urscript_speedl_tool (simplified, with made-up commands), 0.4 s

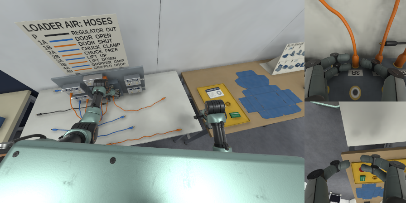R 357 665 233, 25 97 4, -16 0 99, 22, tips 0 -20 129, 12 19 130, -12 19 130. L -332 738 470, -3 98 21, -99 0 -13, 20, tips 0 19 129, 12 -19 130, -12 -16 129. Base. Camera 787, 0 86 50, 100 0 0

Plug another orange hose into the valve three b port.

right: speedl(in_tool([0.000, -0.001, 0.000, 0.00, 0.00, 0.00]), a=5)
right: rq_move(210)
right: set_thumb([0.000, 0.000, 0.000])
right: set_index([0.000, 0.000, 0.000])
right: set_middle([0.000, 0.000, 0.000])
left: speedl(in_tool([0.034, -0.010, -0.076, 0.04, -0.01, 0.19]), a=5)
left: rq_move(206)
left: set_thumb([0.000, -0.004, 0.001])
left: set_index([0.000, 0.004, 0.003])
left: set_middle([0.000, -0.001, 0.001])
set_base([0.000, 0.000, 0.000])
